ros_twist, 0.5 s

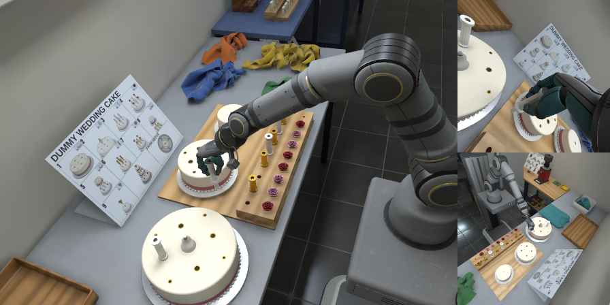R 559 38 207, 0 -1 -100, 100 7 0, 10, tips 13 28 104, 20 50 105, 5 51 105. Base. Camera 183 552 902, 37 -60 -71, -90 -42 -11

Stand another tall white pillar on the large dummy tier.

twist: {linear: {x: 0.077, y: 0.179, z: -0.022}, angular: {x: 0.00, y: 0.01, z: 0.34}}
gripper: {position: 0.000}
thumb: {thumb_x: 0.000, thumb_y: 0.000, thumb_z: 0.000}
index: {index_x: 0.000, index_y: 0.000, index_z: 0.000}
middle: {middle_x: 0.000, middle_y: 0.000, middle_z: 0.000}
cmd_vel: {linear: {x: 0.000, y: 0.000}, angular: {z: 0.000}}
